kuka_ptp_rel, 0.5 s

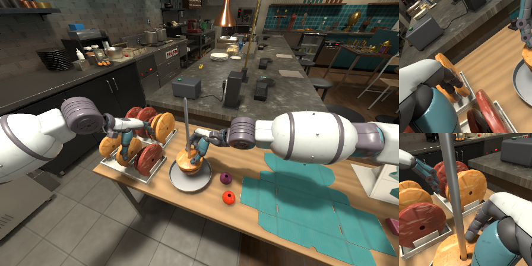R joints 111 43 -100 120 57 -33 78, 611 86 158, -25 52 -82, 90 43 0, 32, tips 20 21 153, 21 93 155, 8 54 93. L joints 60 72 -34 126 61 -64 27, 628 316 173, 1 -1 -100, -94 34 -1, 119, tips 21 22 147, 30 -138 149, 6 -139 150. Torso joints 432. Base. Head 6 41. Camera 222 9 623, 75 8 -66, 10 -99 0

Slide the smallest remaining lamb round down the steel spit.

R: PTP_REL {A1 10.13, A2 6.24, A3 -1.00, A4 -0.67, A5 21.24, A6 0.50, A7 -15.69}
R: GRIP(30.8)
R: SET_thumb({thumb_x 0.9, thumb_y 3.5, thumb_z -0.2})
R: SET_index({index_x 0.6, index_y -1.6, index_z 0.1})
L: PTP_REL {A1 -4.69, A2 -1.07, A3 -2.18, A4 -1.88, A5 -5.55, A6 4.76, A7 0.14}
